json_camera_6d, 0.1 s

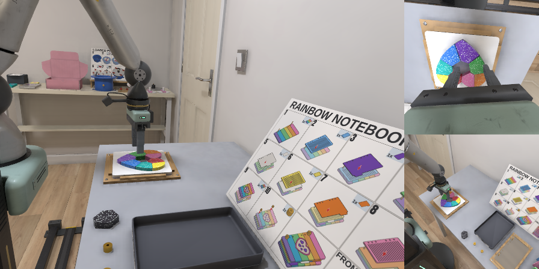R -203 36 811, -8 95 30, -45 -30 84, 55. Base. Camera 349, 8 -95 -29
{"arm": {"position": [-0.203, 0.036, 0.811], "rotation": [-0.891, 0.066, -0.450, -0.448, -0.299, 0.843], "gripper": 0.055}, "base": [0.000, 0.000, 0.000]}

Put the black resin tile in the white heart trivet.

{"arm": {"position": [-0.202, 0.047, 0.769], "rotation": [-0.953, 0.016, -0.304, -0.294, -0.305, 0.906], "gripper": 0.059}, "base": [0.000, 0.000, 0.000]}
